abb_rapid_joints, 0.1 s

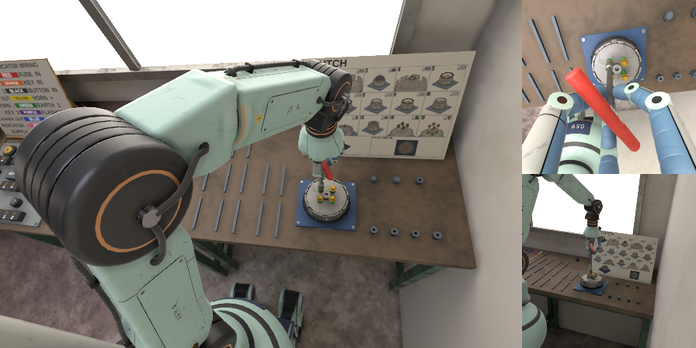R joints 29 7 110 5 55 96, 361 -198 211, 0 0 -100, -60 -80 0, 9, tips 0 -11 147, 12 7 147, -11 6 147. Torso joints 236. Base. Camera 21 -212 810, 45 23 -87, 15 -97 -18
MoveAbsJ [28.7,7.1,109.5,5.5,55.0,95.6], vmax, fine, tool0;
g_MoveTo 8.8;
Set_thumb [0.0,-11.2,146.6];
Set_index [11.8,6.9,146.5];
Set_middle [-10.8,5.9,146.8];
Set_torso [235.9];
Set_base [0.0,0.0,0.0];

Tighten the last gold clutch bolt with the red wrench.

g_MoveTo 0.0;
Set_thumb [0.0,-7.6,146.6];
Set_index [7.6,4.4,145.7];
Set_middle [-6.8,4.6,146.7];
Set_base [0.0,-0.1,0.0];
